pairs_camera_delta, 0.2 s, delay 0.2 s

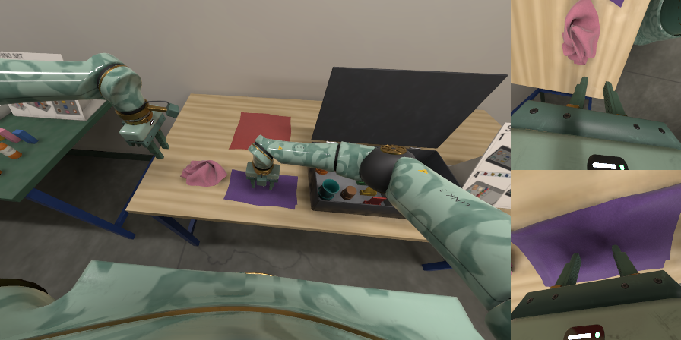R 26 61 667, 1 57 82, 99 10 -8, 58. L -282 -60 512, 0 57 82, -11 82 -57, 30. Base. Head 5 55. Camera 606, 0 -57 -82

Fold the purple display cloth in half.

R: position x=+0 y=+5 z=+6 rotation rx=+0.1 ry=+0.0 rz=+0.0 | L: position x=+0 y=+0 z=+0 | base forward=+0 left=+0 turn_left=+0.0 | head pan=-0.1 tilt=+0.0
